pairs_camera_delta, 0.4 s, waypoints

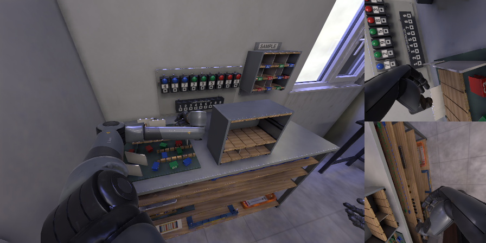R 551 266 381, -81 -26 53, 15 78 61, 40, tips 17 19 124, 26 75 125, 6 75 125, -15 75 121. L -35 11 739, -79 31 53, -36 47 -81, 20, tips 16 -29 123, 25 -65 125, 6 -65 125, -13 -40 67. Base. Head 45 33. Camera 548, 0 -84 -54

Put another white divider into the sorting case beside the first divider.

R: position x=+0 y=+0 z=+0 grip=+1 thumb thumb_x=+0 thumb_y=+0 thumb_z=+0 index index_x=+0 index_y=+0 index_z=+0 middle middle_x=+0 middle_y=+0 middle_z=+0 ring ring_x=+0 ring_y=+0 ring_z=+0 | L: position x=-64 y=-40 z=+86 rotation rx=-2.7 ry=-9.2 rz=-24.3 grip=+1 thumb thumb_x=+0 thumb_y=+0 thumb_z=+1 index index_x=+0 index_y=+0 index_z=+0 middle middle_x=+0 middle_y=+0 middle_z=+0 ring ring_x=+0 ring_y=+0 ring_z=+0 | base forward=+0 left=+0 turn_left=+0.0 | head pan=-0.2 tilt=+0.0
